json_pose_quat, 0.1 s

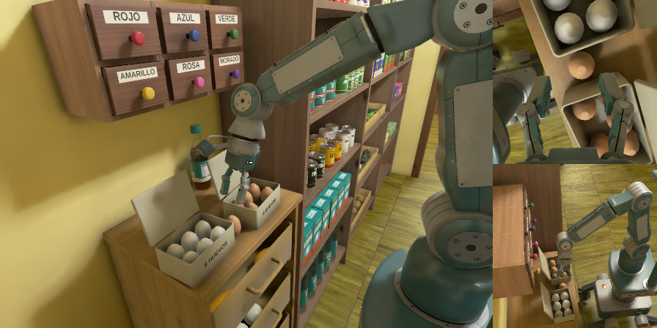R 420 186 113, 6 34 -94, 98 -18 0, 43. Camera 60 567 429, 58 -70 -42, -78 -62 -4
{"arm": {"position": [0.420, 0.186, 0.113], "rotation": [0.110, -0.756, -0.631, -0.134], "gripper": 0.043}}

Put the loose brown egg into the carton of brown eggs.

{"arm": {"position": [0.430, 0.189, 0.095], "rotation": [0.109, -0.758, -0.628, -0.138]}}
